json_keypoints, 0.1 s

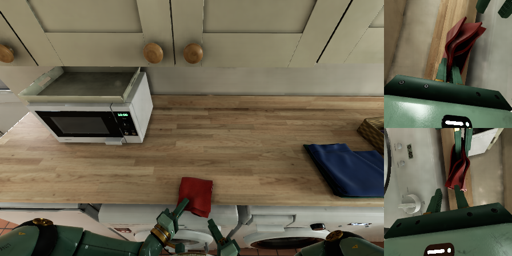R 256 -73 894, 88 43 -18, 16 9 98, 31. L 324 26 932, 80 -58 -12, -15 0 -99, 9. Base. Head 0 46. Camera 99 0 1583, 70 0 -72, 0 -100 0
{"right": {"points": [149.6, -125.4, 915.6, 251.5, -75.6, 868.8, 259.6, -71.2, 918.7]}, "left": {"points": [227.5, 95.6, 946.2, 321.9, 25.9, 917.4, 326.1, 25.8, 945.6]}, "base": [0.0, 0.0, 0.000], "head": [0.001, 0.799]}

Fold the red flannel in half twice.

{"right": {"points": [150.3, -128.4, 918.3, 251.7, -77.7, 871.5, 259.8, -73.2, 921.4]}, "left": {"points": [227.5, 95.6, 946.1, 322.1, 25.8, 918.7, 326.0, 25.8, 944.2]}, "base": [0.1, 0.0, 0.000]}
